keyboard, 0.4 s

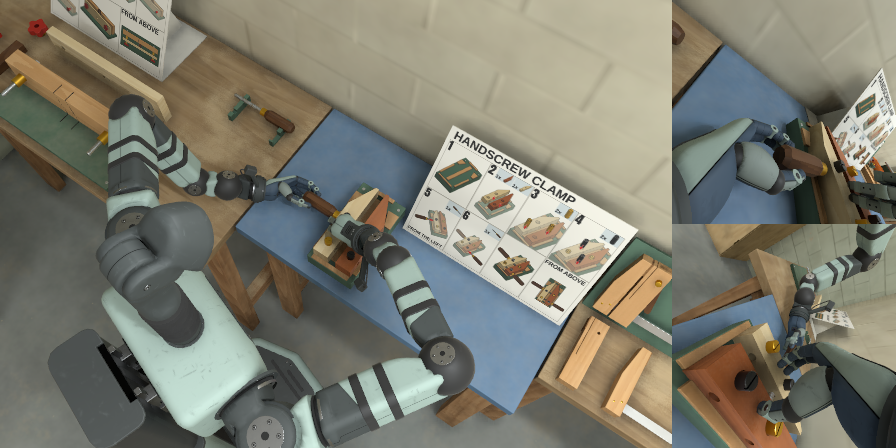R 30 1275 540, 16 93 32, -83 -5 56, 48, tips 12 9 105, 20 69 105, 5 70 105, -8 34 55. L -57 1307 646, 82 0 -57, -52 -40 -75, 26, tips 12 -19 104, 21 -58 105, 5 -58 105, -8 -36 47. Base. Camera 2215, 0 91 41, 100 0 0

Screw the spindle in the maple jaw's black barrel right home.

R> x1 thumb -1 1 0 L> f1 w1 k39 j27 z13 thumb 0 6 0 index 0 -7 0 middle 0 -7 0 ring 0 1 4
